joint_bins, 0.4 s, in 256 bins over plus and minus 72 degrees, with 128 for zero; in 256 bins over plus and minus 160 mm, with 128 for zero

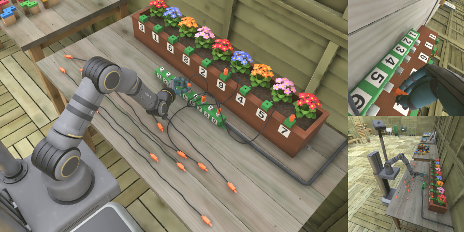R joints -16 51 -11 105 -16 -54 -62, 644 84 75, 90 -30 -31, 33 94 4, 8, tips 12 27 104, 17 47 106, 3 49 104. Torso joints 566. Base. Camera 12 -546 1035, 40 45 -79, 75 -66 0

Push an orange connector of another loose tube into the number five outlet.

131 134 130 126 127 120 132 0 129 138 122 127 121 123 128 124 126 128 128 128 128
